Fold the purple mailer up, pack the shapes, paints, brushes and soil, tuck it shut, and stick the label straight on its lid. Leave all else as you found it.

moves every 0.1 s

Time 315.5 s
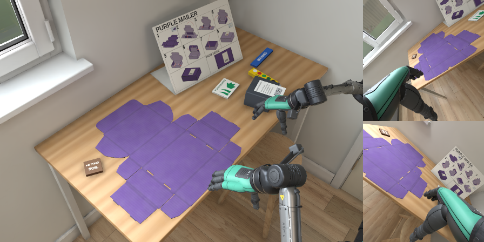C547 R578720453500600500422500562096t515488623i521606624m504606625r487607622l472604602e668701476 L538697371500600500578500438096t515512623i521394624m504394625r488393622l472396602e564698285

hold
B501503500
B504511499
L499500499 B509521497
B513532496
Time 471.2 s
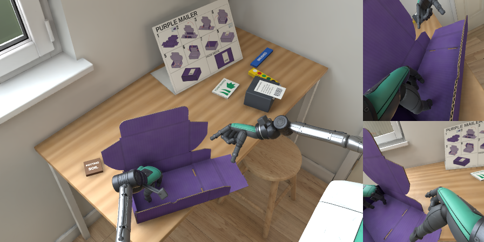C547 R537733436438566458445501584072t515488623i515606624m506544575r490540566l478539560e638675380 L480750402501600499458499409030t515484624i515422625m506457574r490460566l478461560e475689299

L500506500
L500508499
L500509499
Li501499501
hold
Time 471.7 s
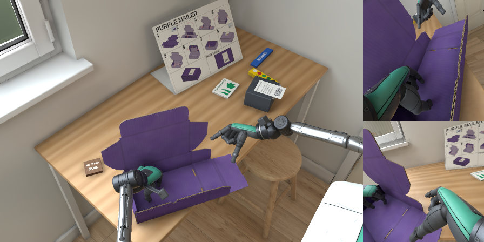C547 R537733435438566459445501584072t515488623i515606624m506544575r490540566l478539560e638675380 L480750402501600499458500409031t515485624i515423625m506457574r490460566l478461560e476689300

Li501498501
hold
hold
Li500497501
Re502509497
Re503515495 Lt500498501i500496501
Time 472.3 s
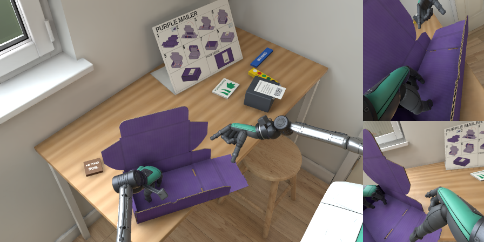C547 R537733435438566458445501584072t515488623i515606624m506544575r490540566l478539560e638676380 L480750403501600500458500409031t515486624i515423626m506457574r490460566l478461560e476690300

Re502517494
Re501516494
R499500501e500517493 Li500495500
Re499519493 Lt500499500
Re498520492
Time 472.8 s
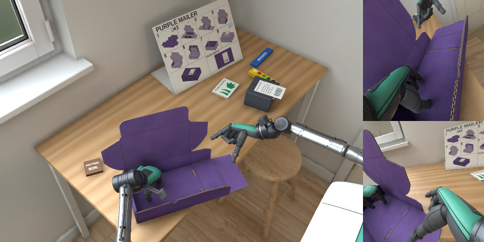C547 R537733435438566458445501584072t515488623i515606624m506544575r490540566l478539560e639685377 L480749402501600499458500409030t515485625i515423626m506457574r490460566l478461560e476690300

Re496521492
Re495521491 Lt500499499
R499501501e493522490 Li500495500
Re491523490
Re489524489
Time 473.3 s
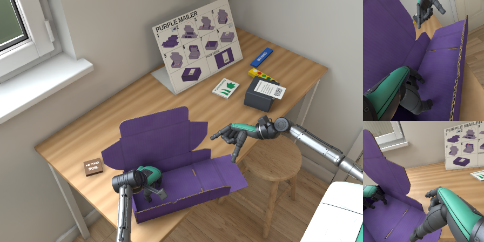C547 R537733435438566458445501584072t515488623i515606624m506544575r490540566l478539560e636697372 L480750402501600500458500409030t515485624i515422625m506457574r490460566l478461560e475690299

Re486525488 Li500494500
Re483524487 L500509499
Re480523487
Re480520488
R500501501 Lt500499501
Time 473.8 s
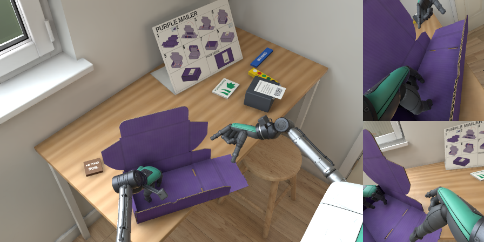C547 R537733435437566458445501584072t515488623i515606624m506544575r490540566l478539560e626709365 L480750402501600499458500409030t515485624i515422625m506457574r490460566l478461560e475690300

Li500495501
hold
hold
hold
R488512495
R479523488
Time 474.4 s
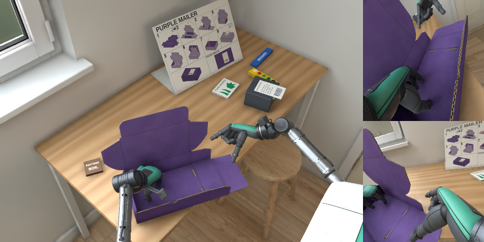C547 R536734434438566458445501584072t515488623i515606624m506544575r490540566l478539560e625710365 L480749402501600499458500409031t515485625i515420625m506457574r490460566l478461560e476690300

R481525480 Li500497500
R489519474500501500500
R494514468500502500500 Lt500499500
R494511465500502500500 Li500498501
R487508466500504500500
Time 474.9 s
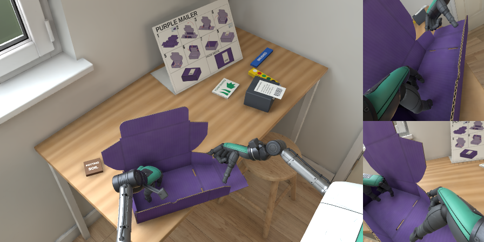C547 R530743420437566460447501585073t515488623i515607623m506544575r490540566l478539560e629717356 L480750402501600499458499409031t515485625i515421625m506457574r490460566l478461560e476690300

R478507469499507500500
R469505476499510500500i501498501 Li500498500
R466502485499510500500
R474497496500506500500i501498501
R488493507500502500500t503496499 Lt501497499
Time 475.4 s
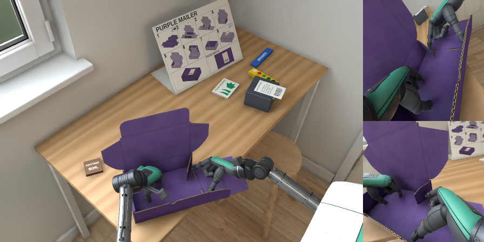C547 R517745409432566469459501591070t513490623i515605624m506544575r490540566l478539560e624722349 L480750402501600499458500409032t514486625i515422626m506457574r490460566l478461560e476690300

R513489519500496500500
R534486524500490500500e518485518
R545482521500488500500i501502499 Lt502498500
R546481511500489500500t499500500i500502499
R540488495500493500500
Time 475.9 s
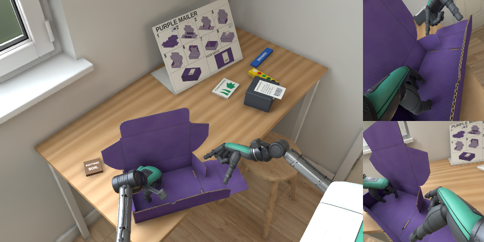C547 R532736418437566460447501585071t516487623i516602625m506544575r490540566l478539560e633715355 L480750402501600500458500409031t515485624i515422625m506457574r490460566l478461560e475690299

R530499480
R510512474499502499500
R490519476499507500500
R476520489499511500500 Lt502498501
R470517502499513500500
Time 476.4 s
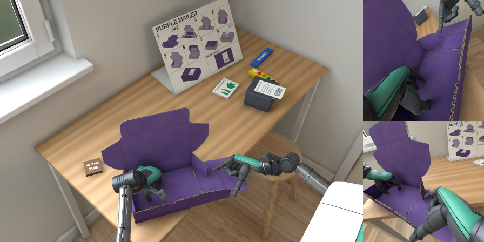C547 R535741407434566465454501589071t515487623i516602625m506544575r490540566l478539560e640718346 L480750402501600500458500409031t515485624i515422625m506457574r490460566l478461560e475690299

R473510517500511500500
R477505524500507500500
R476503520t500501501
R472503510500502500500
R469502499t501502501 Li499498500
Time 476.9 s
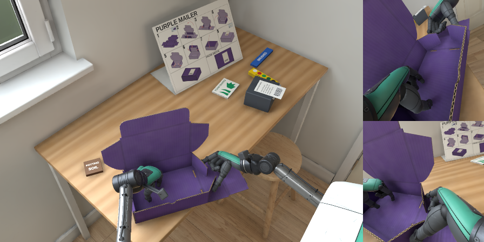C547 R521744416430566472464502593072t514486622i515602625m506544575r490540566l478539560e626721349 L480749402501600499458500409030t515485625i515422625m506457574r490460566l478461560e475690300

R466502491t502503501
R463502487i501505498 Lt503498500
R464502488i502506498
R477501493t503500500i501507497
R494500498i500507498
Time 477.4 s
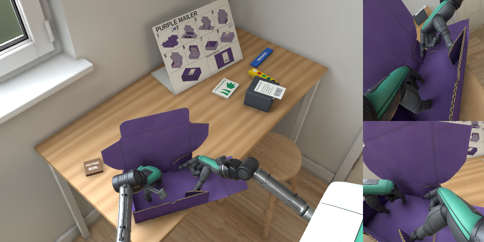C547 R505744411430566472464501593068t515490623i515603625m506544575r490540566l478539560e614724349 L480750402501600499457500410030t515484625i515421625m506457574r490460566l478461560e475690300

R518498507t502498500i501507498 Li500498500
R536496514i500506497
R544494516t500498499 Lt503499500
R544494514
R544494508500499501500t499499500i500502499 L500509499500500500500
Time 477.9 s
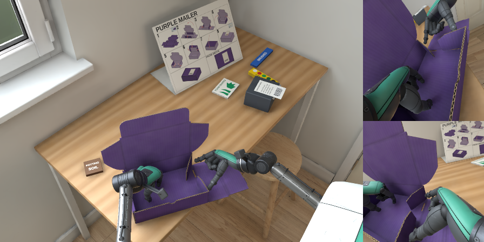C547 R522742416430566473465501594071t517488623i516606624m506544575r490540566l478539560e627721349 L480750402501600499457499410031t515485624i515421625m506457574r490460566l478461560e476690300

R545494502499498502500t499499500i500501500
R545493496498498502500t499500500i500501500 Lt503499500
R545492492498498503500i500501500
R545492491499498503500
R542493492499498503500 L500509498
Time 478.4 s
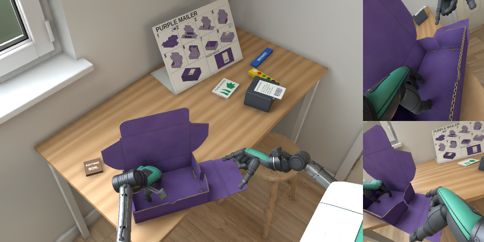C547 R544738414428563470463501593072t516488623i516606624m506544575r490540566l478539560e646715343 L480750402501600499457500410031t515485624i515422625m506457574r490460566l478461560e475690300

R526496495
R508499498499499501500
hold
Li499499501
R500501501
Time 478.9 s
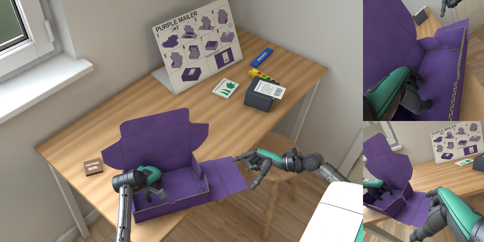C547 R553736412427561469461501592072t515488623i516606624m506544575r490540566l478539560e651714339 L480750402501600499457500410031t515484624i515421625m506457574r490460566l478461560e475690300

hold
hold
Li500498500
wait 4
Li500498500
Lt502500501
hold
hold
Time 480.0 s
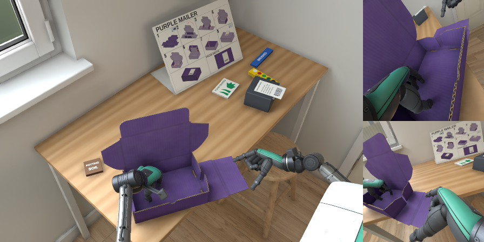C547 R553736412427561469461501592072t515488623i516606624m506544575r490540566l478539560e651714339 L480749402501600499457500410030t516484625i515421625m506457574r490460566l478461560e475690299

Lt501500500
hold
hold
Li501499500
Lt501501500
hold
hold
Lt500501501i500499501
hold
hold
Lt500501500
hold
Lt499501500
hold
hold
Li500498500
hold
hold
Lt499501500
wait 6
Li501498500
hold
hold
Lt498501500
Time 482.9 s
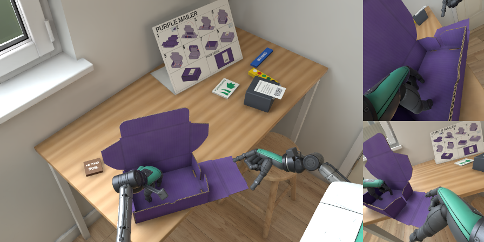C547 R553736412427561469461501592072t515488623i516606624m506544575r490540566l478539560e651714339 L480750402501600499458500409030t516485624i515422625m506457574r490460566l478461560e475690299

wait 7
Lt497501500
hold
hold
hold
Lt497501501
hold
hold
Li500499500
hold
hold
Lt498502500i499500501
hold
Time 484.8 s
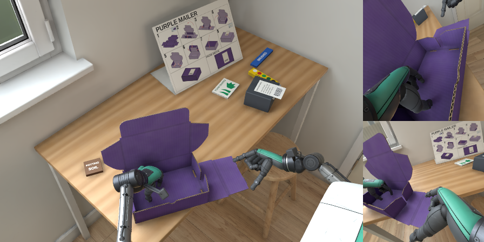C547 R553736412427561469461501592072t515488623i516606624m506544575r490540566l478539560e651714339 L480749402500600499458499409031t514485625i515421625m506457574r490460566l478461560e476690300

Lt499502499
Li500499500
hold
hold
Lt499500500
Lt500500501
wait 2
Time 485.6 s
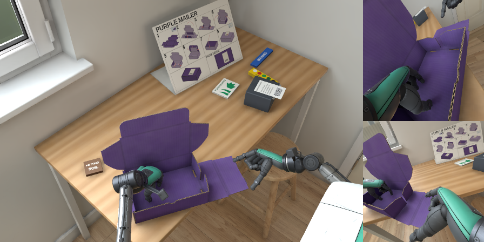C547 R553736412427561469461501592072t515488623i516606624m506544575r490540566l478539560e651714339 L480749402501600500457500410031t514485624i515421626m506457574r490460566l478461560e475690299

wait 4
Li499500500
Lt501500500
Li500500499
Li500500499
Lt501500500
hold
Li500501500
hold
Li500501501
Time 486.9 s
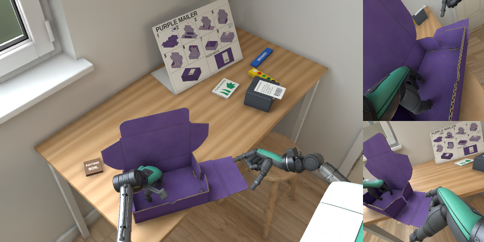C547 R553736412427561469461501592072t515488623i516606624m506544575r490540566l478539560e651714339 L480750402500600499457499410031t515485624i515421625m506457574r490460566l478461560e476690300

R505503497499500501500
R521511487498502503500
R535520478498503505500
R540524475498504506500
R535527477498503505500 Lt501499500
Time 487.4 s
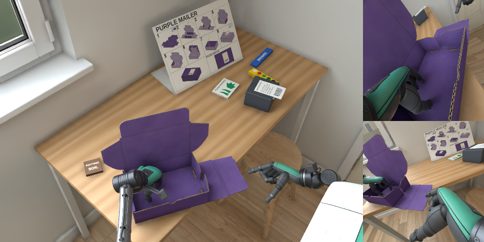C547 R568744403422555471466501594072t515488623i516606624m506544575r490540566l478539560e656714325 L480750402501600500457500410031t515485624i515422625m506457574r490460566l478461560e475690299

R521534484498502504500
R506536490
R490528493
R480517493
R472506491
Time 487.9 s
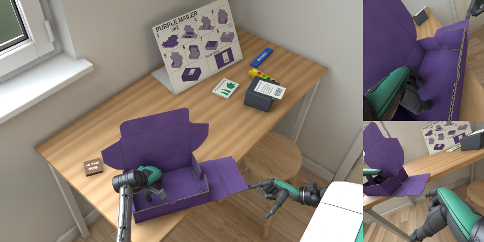C547 R566757397420552471466501594072t515488623i516606624m506544575r490540566l478539560e652718316 L480750402501600500457500410031t515485624i515422625m506457574r490460566l478461560e475690299

R471496491501501500500
R477482493502504501500
R484471495504507501500e500500487 Lt501499501
R486466498505508501500
R485466501507507502500
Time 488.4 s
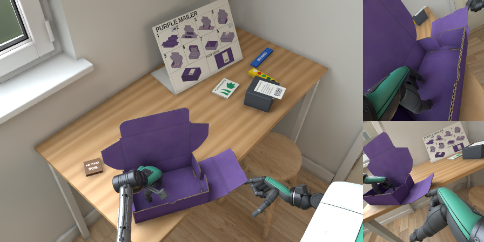C547 R555745395417552482476494597072t515488623i515606624m506544575r490540566l478539560e650719312 L480749402501600499457500410031t515485625i515422626m506457574r490460566l478461560e475690299

R483469503509504504500
R480473503511503505500
R478480501513504506500
R476485499515506507500
R474490498515508508500 Lt501499500
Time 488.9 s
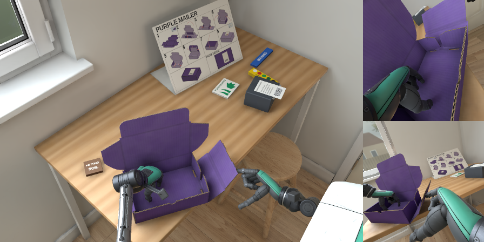C547 R546733396412547499485473595071t515488623i515605624m506544575r490540566l478539560e643723307 L480749402500600499457500410031t515485625i515422625m506457574r490460566l478461560e475690300

R473493497515508509500
R472496497515506508500
R470497498514503506500
R468499500513498504500 Lt501500500i500501500
R468500504512495501500i501501499
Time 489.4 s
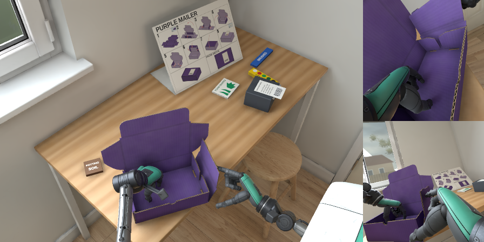C547 R528730395407532516496446584072t515488623i515606624m506544575r490540566l478539560e641725315 L480749402501600499457500410031t515484625i515421625m506457574r490460566l478461560e475690300

R473501514508496497500
R476499519504497494500
R480498517502497489500
R484499512500496485500i500499500 Lt501499500
R487501507497495482500i500497501e456512482
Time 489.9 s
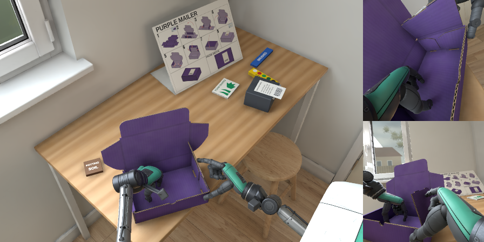C547 R518730402412547511480443580073t516487622i516606623m506544575r490540566l478539560e627730320 L480750402501600500457500410031t515485624i515422625m506457574r490460566l478461560e475690300

R488502504496495481500i500495502e469506499
R489503504495496481500i500493503e482502513
R490504504495497480500i500493503e490499523 Lt501500500
R491504504494498480500t499502501i499493502e494496531
R492505504493498480500t499503501i499494501e491495531 Li500502500
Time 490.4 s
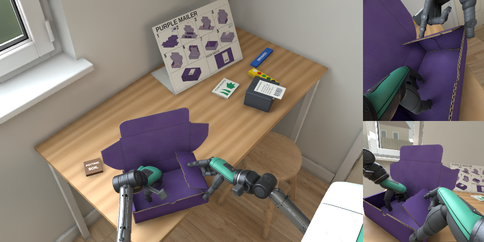C547 R514732403433574501458461582071t515485622i516598626m506544575r490540566l478539560e617730327 L480750402501600500457500410031t515485624i515421625m506457574r490460566l478461560e475690299

R493506504492498481500t500504501i499497500e485495528
R494507504491498482500e482494527
R495508504490498483500t500504501i498500500
R497507501490497484500t501504501
R502504493494493484500
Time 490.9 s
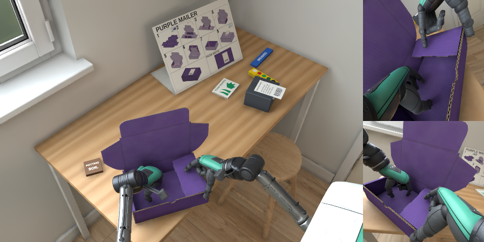C547 R512735402458590485445488583067t515489623i515598626m506544575r490540566l478539560e609727341 L480750402501600500457500410031t515485624i515422625m506457574r490460566l478461560e476690300

R506502489498489486500
R507501493502486489500t500499500
R506501500504484492500t500498500
R505500504504482493500i500498500
R505501505504482493500t500499500
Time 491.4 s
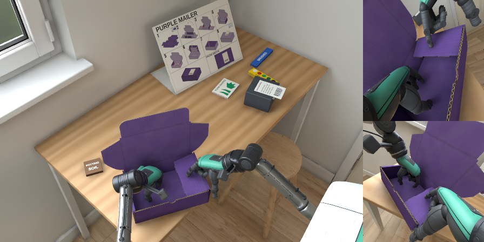C547 R517735400479596483423495564069t515488623i515600625m506544575r490540566l478539560e611723350 L480750402501600500457500410031t515485624i515422625m506457574r490460566l478461560e476690300

R504500507505482493500
R504500506505484494500i500497501
R502501504502491497500i500496501 Lt501499501
Ri500495501
R500501501i500494501
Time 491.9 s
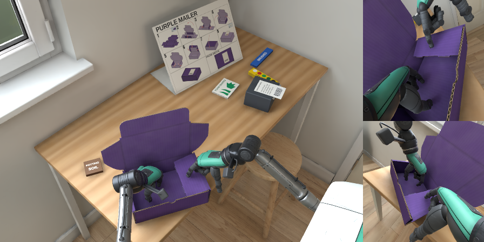C547 R518735402488598485413497549069t515488623i515600625m506544575r490540566l478539560e611719357 L480749402501600499457500410031t515485625i515422625m506457574r490460566l478461560e476690300

Lt501499500
Ri500494502 Li501501500
Ri500494502
Ri500493502
Lt501499500
hold
Ri500495501 Li500502500
Ri500496501
hold
Ri500497500
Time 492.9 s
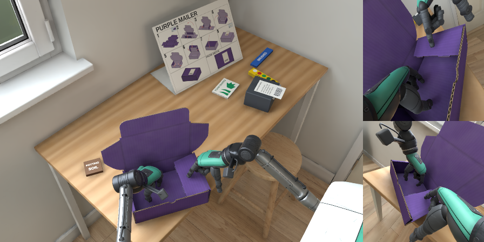C547 R518734402488598485413497549068t515488623i515599626m506544575r490540566l478539560e611719356 L480750402501600500457500410031t515485624i515422625m506457574r490460566l478461560e476690300

R500502501500500499500t500501500i500494501
R499502501503496498500t500504501i500494500 Li500502500
R498501502506490497500t500507501
R497501502508487496500t500509501i500495500
R497501502508486495500i500495500
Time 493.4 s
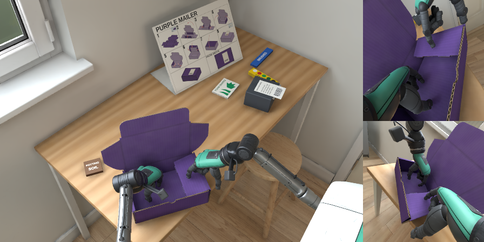C547 R518734403493600493407496536058t516496624i515595625m506544575r490540566l478539560e611718359 L480750402501600499457500410031t515485624i515422625m506457574r490460566l478461560e476690300

R497501502508486495500t500506500i500495500
R497501502509486495500t499505500i500494500 Li500502500
R497501502509486495500t499505500i500494500
R497501502508486496500t500505500i501493500 Lt501499500
R498501502508485496500t500505500i501493500
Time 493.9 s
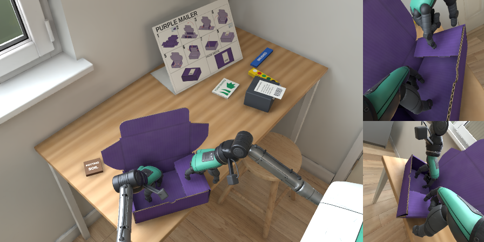C547 R517734404501600509401500510048t515504624i514589625m506544575r490540566l478539560e610714363 L480750402501600499457500410031t515485624i515422625m506457574r490460566l478461560e476690300

R498501502509485495500t500505500i501493501 Lt500499500
R498501502509486495500t500505500i501492501
R498501502508486495500t500504500
R498502502508486495500t500504500
R498502502508486496500t500504500
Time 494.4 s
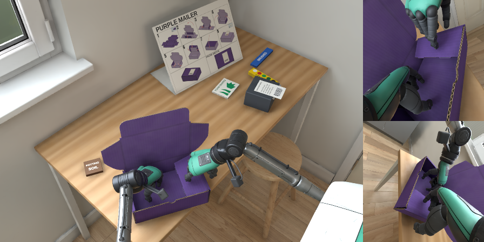C547 R516734406505596526402509484038t515511624i515584626m506544575r490540566l478539560e609711367 L480750402501600500457500410031t515485624i515422625m506457574r490460566l478461560e476690300

R498502502508487496500t500504500i500496500
R498502502508487495500t500503500i500496500
R498504502507490494500t500503500i500495500
R498507502505495493500t500503500i501495500
R497509503503499492500t500503500 Lt500498501
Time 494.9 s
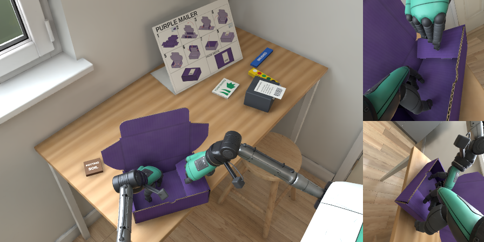C547 R515736407508592538407521470032t515515624i514581625m506544575r490540566l478539560e608708369 L480750402501600500457500410031t515485624i515422625m506457574r490460566l478461560e476690300

R497509503502500491500t500503500i501495500
R498510503503500491500t500504500i500495500
R498510502503500492500i500495500
R498510502502500494500t500504500i500495500
R499509503501500495500t500504500i501500500
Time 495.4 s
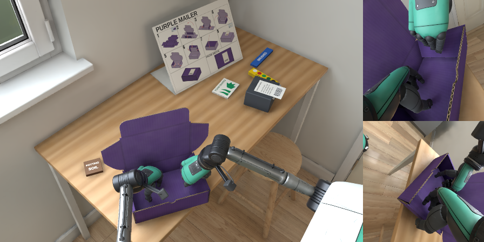C547 R515740407520588542411535471024t515520624i515575625m506543574r490540566l478539560e602706370 L480749402500600499457499410030t515484625i515422625m506457574r490460566l478461560e476690300

R501509502501500496500t500504500i500501500 Lt501500500i500501501
R501508502t500504500
R502508501501500498500t500504500
R502508502501500497500t500504500
R501507502t500504500 Li500499500
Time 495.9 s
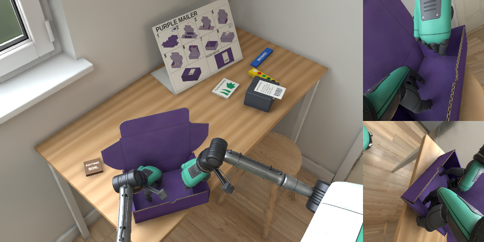C547 R516743408524587544412539471020t515526624i515577625m506544574r490540566l478539560e601707370 L480749402501600500457500410030t515485625i515423626m506457574r490460566l478461560e475690299

R500505501t500501500i500498500
R500504501t500506498i501492499m500500498r500500499l500500499 Lt500500499i500499499
Rt501508498i502490499m500500497r500500498l501500498
R500503501t501509498i501490499m500500497r500500497l501500497 Li500499500
R500503501t501507499i501490499m500500497r500500497 Li500499500
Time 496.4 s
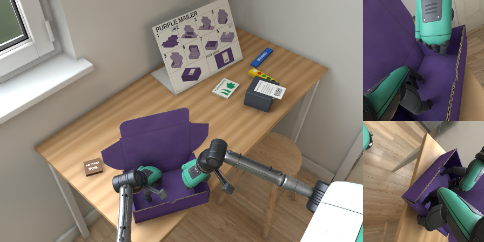C547 R516744408524587544413539471013t515530623i515573625m506544571r490540564l479539558e601707370 L480750402501600500457500410030t515485624i515423625m506457574r490460566l478461560e475690299

Rt501508498i501489498l500501498
R500504501t501510498i502488498m500500498r500501498l500501498 Li500498500
Rt501511497i502487497m500500498
R501505501t501512497i502486497r500501498 Lt500500501
Rt501513497i502484497l500500499 Lt501500501
